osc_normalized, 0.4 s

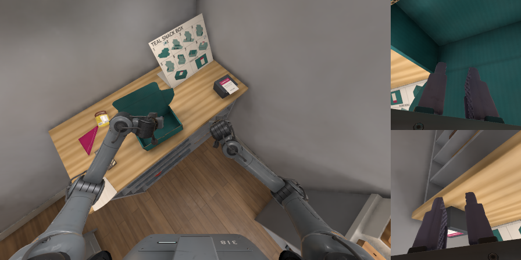R 512 -125 125, 54 -12 -83, 4 99 -12, 26. L 530 204 135, 58 4 -81, 4 100 8, 26. Base. Head 0 69. Camera 216 0 776, 36 0 -93, 0 -100 0

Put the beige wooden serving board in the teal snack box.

[0.000, 0.000, 0.000, 0.000, 0.000, 0.000, 0.45, -0.118, 0.307, -0.026, -0.045, 0.069, 0.020, 0.45, 0.000, 0.000, 0.000, 0.000, 0.000]
